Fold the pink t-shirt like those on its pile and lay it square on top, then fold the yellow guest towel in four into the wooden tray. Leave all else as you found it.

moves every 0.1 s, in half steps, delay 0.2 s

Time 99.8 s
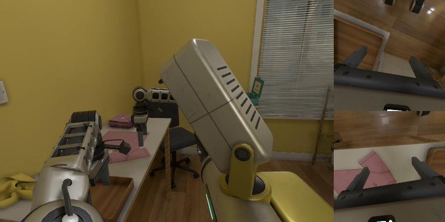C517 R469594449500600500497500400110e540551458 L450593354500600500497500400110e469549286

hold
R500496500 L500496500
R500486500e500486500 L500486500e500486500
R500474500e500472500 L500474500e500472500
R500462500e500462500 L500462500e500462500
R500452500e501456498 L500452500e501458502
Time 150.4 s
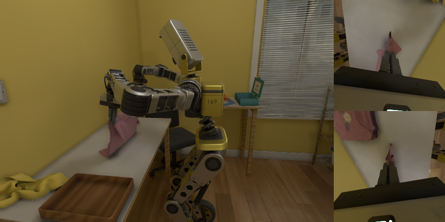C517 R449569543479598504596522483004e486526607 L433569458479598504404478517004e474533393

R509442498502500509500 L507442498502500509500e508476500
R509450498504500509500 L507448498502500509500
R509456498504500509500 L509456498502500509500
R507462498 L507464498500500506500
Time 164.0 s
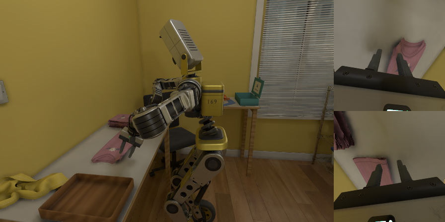C517 R460614541463593507591538484045e484553608 L445614456463593507409463517044e485549385

R504464499497500482500 L504464501496500484500
R502464501496500484500 L502466501498500485500
R500478500498500491500 L500478500499500489500
hold
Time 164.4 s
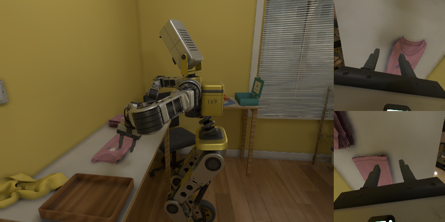C517 R461608540473596505595527483050e485548609 L446608456473596505405473517050e483546385

hold
hold
R494500486496514499500 L487500517497514497500
R488500470494528498503 L474500534495528495503
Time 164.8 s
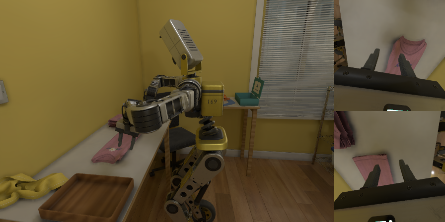C517 R461607540474597505595526483050e485547609 L446607456475597505405474517050e483546386

R483502466493532496500e472502467 L468500541493532494500
R485500466492532498500 L470500541493532494500
R485498466492532498500 L472500540493532494500
R485500465492530498503 L473500538495532495503
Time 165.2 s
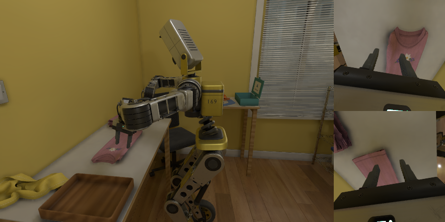C517 R458607534477597505589523461053e479548602 L439607464481598505410480539053e472545393

R485500466492530498500 L473500538495532495500
R487500467492532498500 L473500538493532494500
R486500469492532498500 L473500538493532496500e467490545
R486500469492532498504 L473500536495532496503
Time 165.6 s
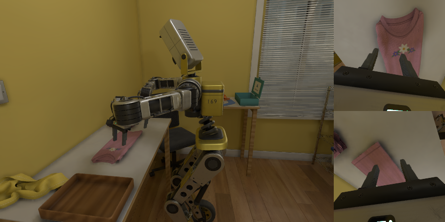C517 R455607526481598505577518439056e475550595 L433607473487599505422487561056e463545402

R486500469492532498500 L474498534495532495500
R486500469492532498500 L476500535493532494500
R486500469494532498500 L476500535493532494500
R486500469494530498500 L476500533493532494500
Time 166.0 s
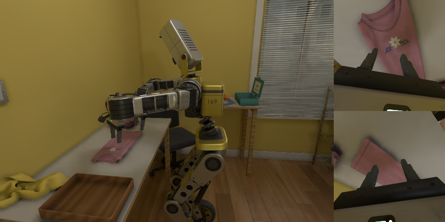C517 R452607519484599504560513421060e472553588 L427607480492600503439493579059e457543412

R488502470494530498500 L479502531497532495500
R487504471494530498503e490502470 L479504531499530496503
R487506471494530498500 L479506531499530496500
R487508473494530498500 L479510531499530496500
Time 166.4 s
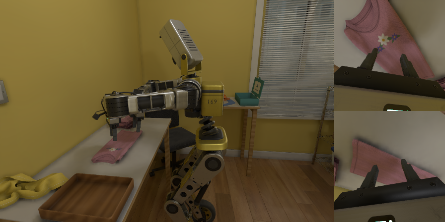C517 R448607512486599503537508408063e470554581 L421607488497600501462498592062e452544421

R487512473497530497500 L479512529499530496500
R487514471497530497500 L479514529499530496500
R489516472495530496500 L479516529501530496500
R489518474494530498503 L479518529501530496503e490504541
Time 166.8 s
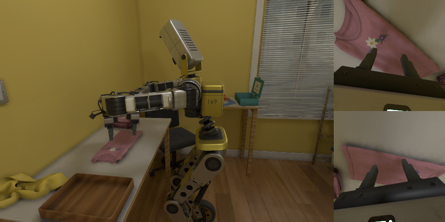C517 R446610506489599503518505402063e468556575 L417610494501600500481500598062e449546430

R489520474496528499500 L482520528499530496500
R489522474497528497500 L482520526499530496504
R489522474495530496500 L483522524499530496500
R490520476496528499500 L485520525499528496500
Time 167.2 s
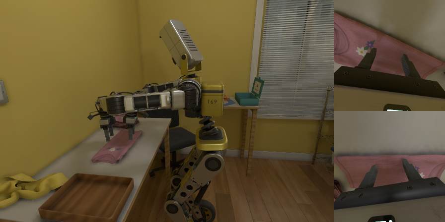C517 R444614501492600502496502400066e468560568 L413614500505600500504500600066e447548439

R494512486498518499500 L491512516501518498500
hold
hold
hold
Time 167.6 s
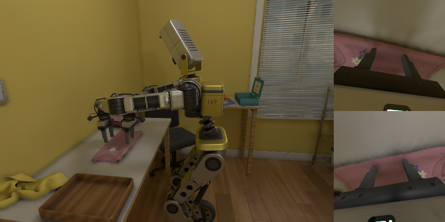C517 R442617497493600502482500402066e468562565 L411617503507600499518500598066e446550445

R500514500 L498514499
R500526500 L498526499
R500528500 L498528499
R500522500 L499522502
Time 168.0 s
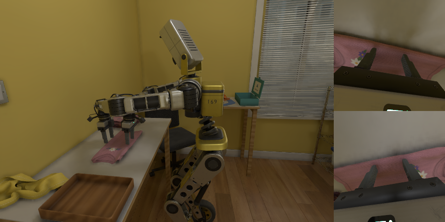C517 R442620497493600501482500402066e469564565 L411620503507600499518500598066e446552445

R500516500 L500518500
R500514500 L500514500
R500512500 L500512500
R500510500 L500510500
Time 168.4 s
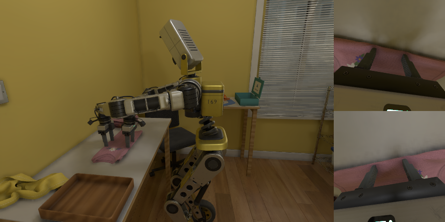C517 R442623497493600501482500402066e469566565 L410623503507600499518500598066e447554446

R500508500 L500508500
hold
R500506500
hold
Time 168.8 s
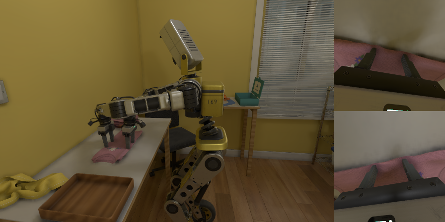C517 R442624497493600501482500402066e469566564 L410624503507600499518500598066e447554446

hold
R502506501500500500494 L500506500500500500494
hold
R499506502
L501506498501500498497
hold
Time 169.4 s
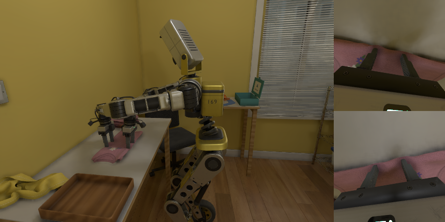C517 R442624497493600501482500402060e469566565 L410624503506600499518500598057e447554446

hold
R499506502501500498494 L500506500500500500496
hold
R499506502500500500497
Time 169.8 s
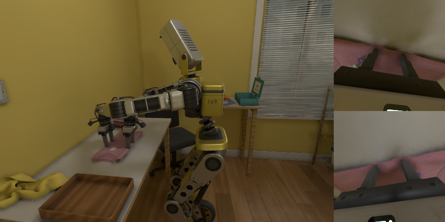C517 R442624497493600501482500402054e469566565 L410624503507600499518500598053e447555446

hold
hold
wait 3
R499506502500500500503
hold
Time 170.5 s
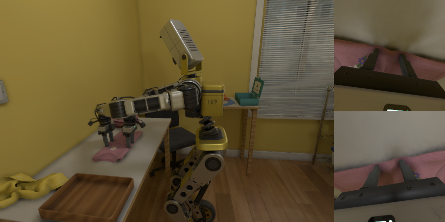C517 R442624497493600501482500402051e469566565 L410624503507600499518500598053e447555446

hold
R499506502501500498497
Re498494499
hold
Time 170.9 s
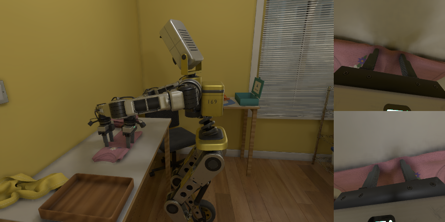C517 R442624497493600501482500402051e469566565 L410624503507600499518500598053e447555446

hold
hold
hold
R500506500500500500503
hold
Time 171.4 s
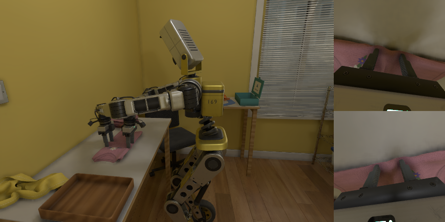C517 R442624497493600501482500402051e469565565 L410624503507600499518500598053e447555446

R500506500500500500497
hold
hold
hold
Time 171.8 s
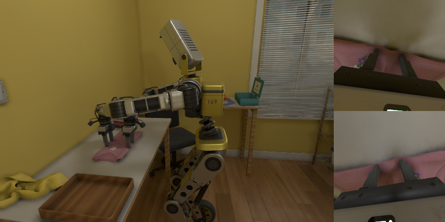C517 R442624497493600501482500402051e469565565 L410624503507600499518500598053e447555446

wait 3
R499506502500500500503
hold
hold
R500506500501500498497
hold
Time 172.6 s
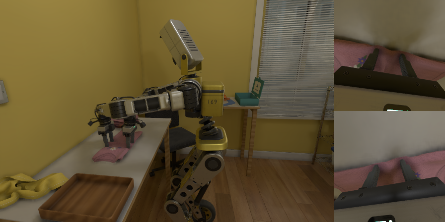C517 R442624497493600501482500402054e469565565 L410624503507600499518500598053e447555446

hold
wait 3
R499506502500500500503
hold
hold
